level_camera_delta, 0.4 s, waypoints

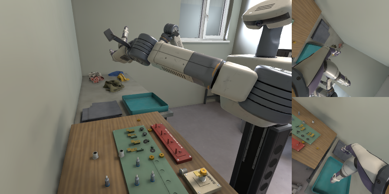R 64 125 973, 0 100 0, -94 0 -34, 96, tips 15 -12 123, 21 106 124, 4 106 125, -13 107 122, -28 104 102. L -109 -1 653, -17 -50 85, 56 -76 -33, 96, tips 15 12 123, 24 -105 124, 6 -106 125, -10 -40 66, -21 -39 60. Base. Camera 457, 0 35 94, 100 0 0

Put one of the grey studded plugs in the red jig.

R500500500 L411499398589462440500t500500500i500500500r500500501l500500500
